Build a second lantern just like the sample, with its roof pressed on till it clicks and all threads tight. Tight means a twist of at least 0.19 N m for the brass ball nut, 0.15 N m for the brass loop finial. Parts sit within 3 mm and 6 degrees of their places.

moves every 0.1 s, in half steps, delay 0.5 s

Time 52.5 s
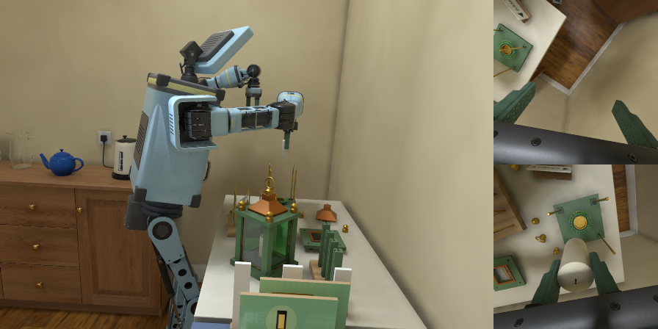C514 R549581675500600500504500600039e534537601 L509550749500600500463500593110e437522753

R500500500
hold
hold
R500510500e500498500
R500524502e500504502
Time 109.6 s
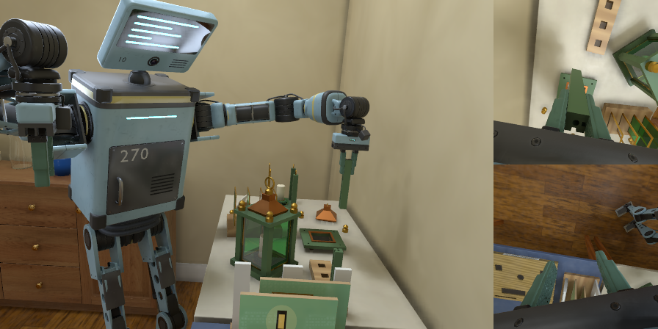C514 R418549399501600499462501593056e351521428 L590574549500600501400500502022e540530607

hold
L502498502
hold
hold
B500500501
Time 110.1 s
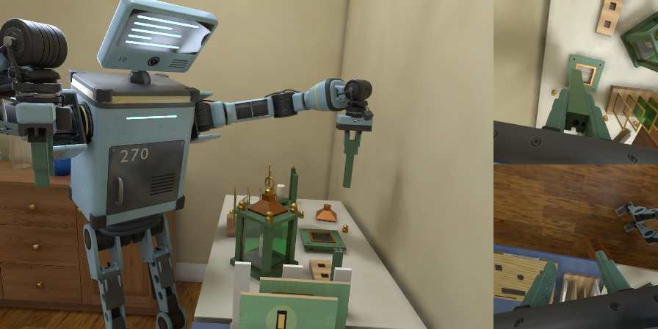C514 R418549399501600499462501593056e351521428 L595563564500600501400500502022e538528612

B500500506
B500500516
B500500528
L500500502 B500500539
B500500549
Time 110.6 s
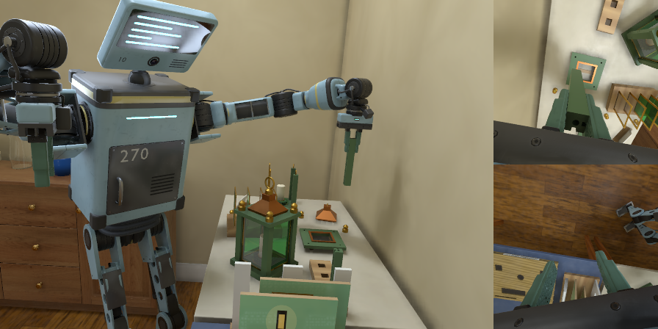C514 R418549399501600499462501593056e351521428 L595563565500600501400500502022e538527612

B501500557
B501499565
B500499571
B500500576
B500500578
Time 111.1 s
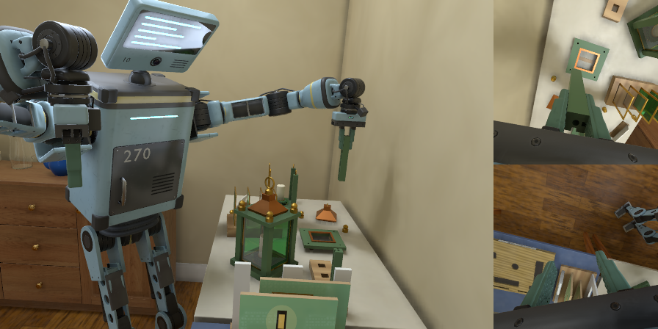C514 R433549401501600499454501589056e361521424 L594563582500600501400500493022e533527622

B501500579
B501499579
B500499575
B500500570
B500500564
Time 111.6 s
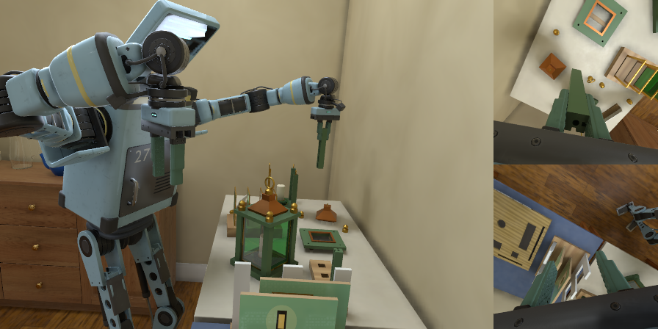C514 R471549412501600500432501574056e395521416 L580563629499600501406500467022e513528650

B501500557
B501500548
B500500538
B500500526
B500500515
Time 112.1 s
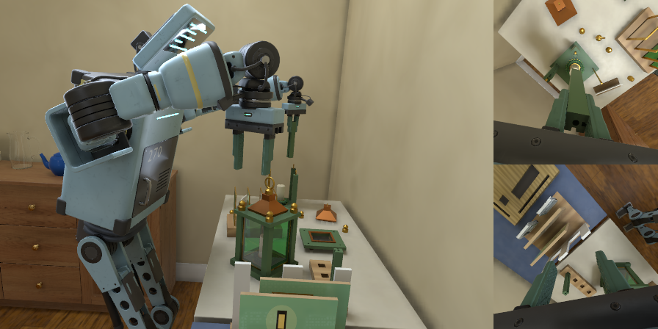C514 R511549437501600500413501550056e441521419 L550563676499600500420500440022e476527679

hold
hold
hold
hold
hold
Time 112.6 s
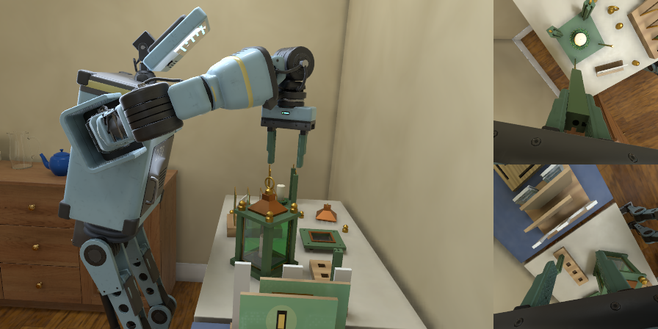C514 R525549451501600500408501539056e457521423 L533563693499600500428500431022e460528686

L500500500500490500500
L500502500500480500500
L500502500500462500500
L500502500500444500500
L500504502500432500500
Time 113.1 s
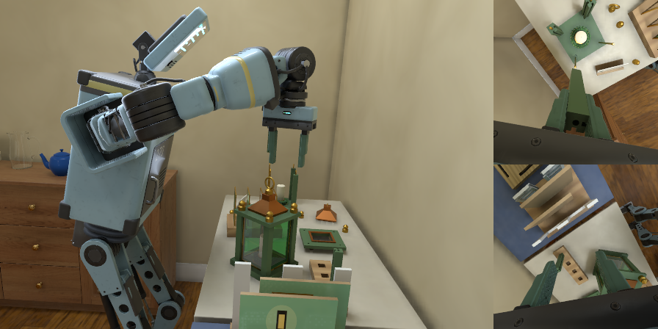C514 R526549451501600500408501538056e458521424 L533563693499600500428500430022e459527686

L500506502500428500500
L500506500500426500500
L500504500500426500500
L500502500500426498500
L500504500500426498500
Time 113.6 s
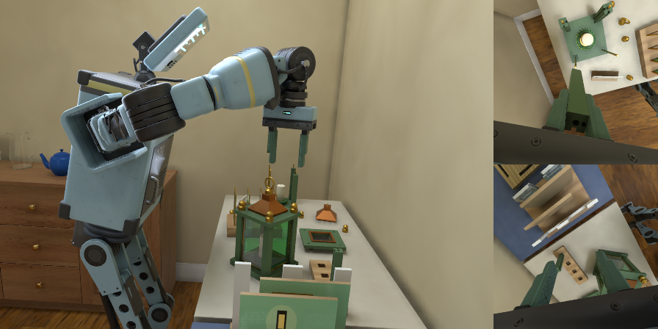C514 R526549451501600500408501538056e458521424 L533563693499600500462500408022e459528686

L500504500500426500500
L500504502500424502500e500494498
L500504502500424500500
L500504500500426500500
L500506500500426500500
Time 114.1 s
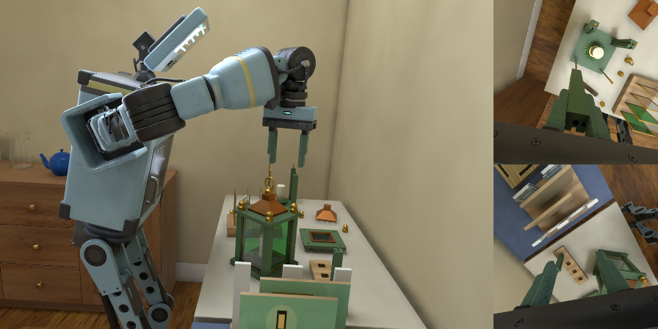C514 R526549451501600500408501538056e458521424 L533565693500600500529500404022e459529687

L500504500500426500500
L500504500500426500500
L500508500500430500500
L500522502500448500500
L500536502500468500500
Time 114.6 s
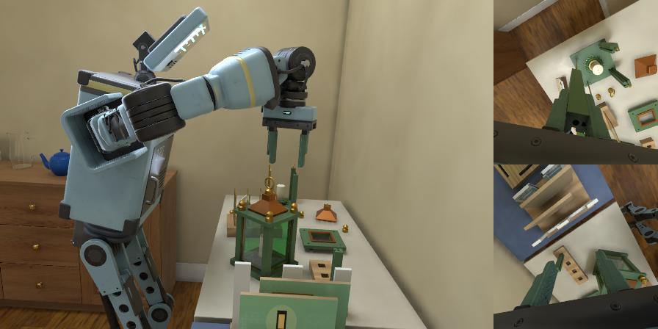C514 R526549451501600500408501538056e458521424 L533566694499600500584501446022e459529687

L500534500500484500500
L500524500
hold
hold
hold
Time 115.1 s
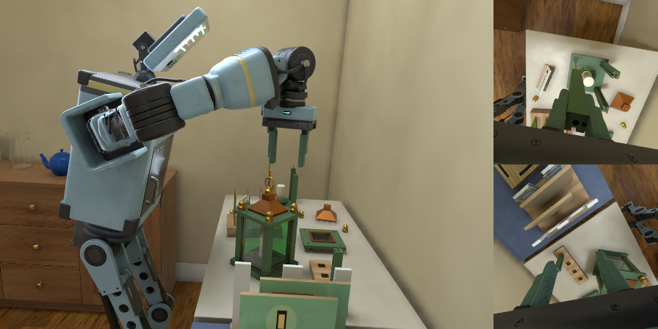C514 R526549451501600500408501538056e458521424 L533571694499600500600501496022e458531687

L502502498
L502508498
L502510496
L502510498
L500512498
L500512500
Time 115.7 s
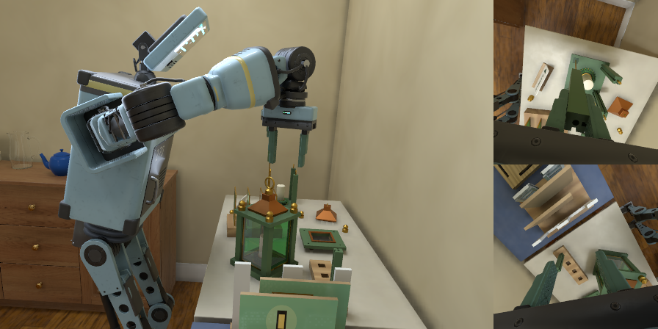C514 R526549451501600500408501538056e458521424 L533574694500600500600500499022e458532688

L500510500
hold
L500502500
hold
hold
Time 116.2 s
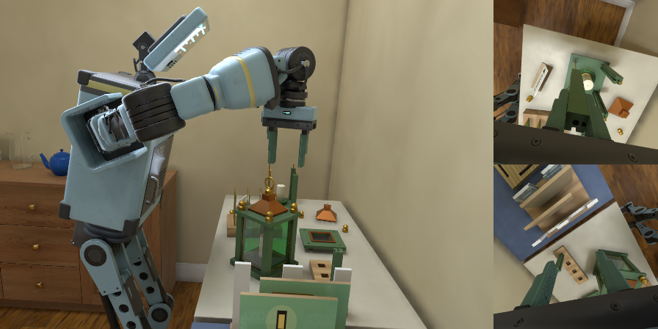C514 R526549451501600500408501538056e458521424 L533577693500600501600500499022e458533688

L500512500
L500526500
L500550500
L500570500e496516504
L500582500e496518502
L500584500
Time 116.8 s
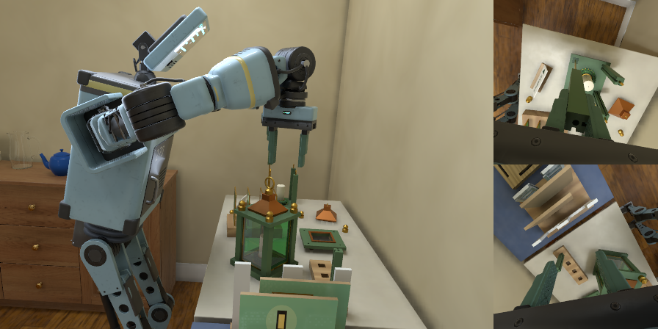C514 R526549451501600500408501538056e458521424 L534578693500600501600500499022e458533688

L500584498498502498500
L500588498
L502584498
L502578498
L500564498
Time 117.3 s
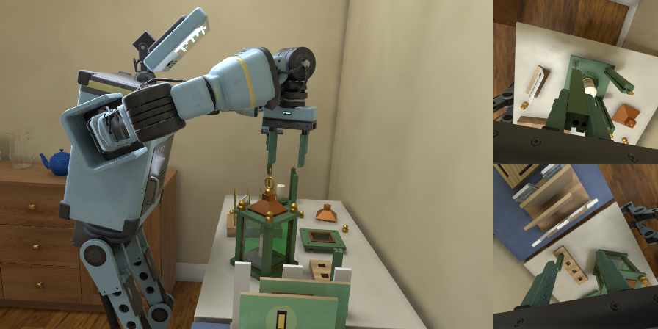C514 R526549451501600500408501538056e458521424 L534595693499600501600501499022e457539689

L500546498
L500530498
L502516498
L500508498500500502500
L500502500502500502500
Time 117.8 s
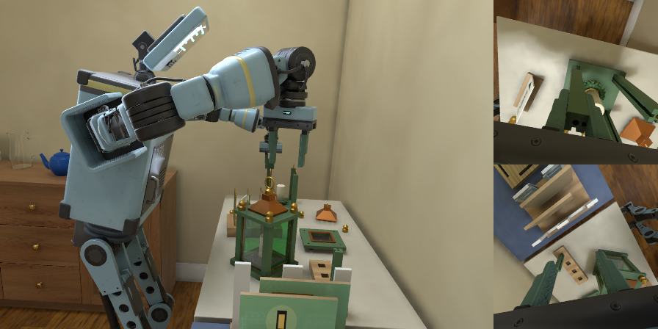C514 R526549451501600500408501538056e458521424 L533617694500600501600500498022e458546688

L498502500502500504500
L498504502
L498504502502500504500
hold
L500502500
